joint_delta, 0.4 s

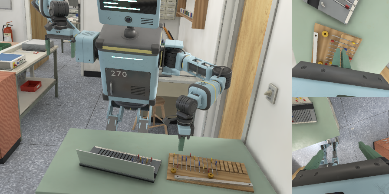R joints 19 134 33 117 137 -86 41, 365 -293 1171, 0 0 -100, 0 -100 0, 110. L joints 112 51 -98 91 -93 78 -46, 542 323 842, 0 0 -100, -100 -6 0, 5. Torso joints 408. Base. Camera 1640 227 1477, -93 -7 -35, -10 99 8

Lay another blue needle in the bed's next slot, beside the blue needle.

R499500499501499501500500 L495581503494506494756502
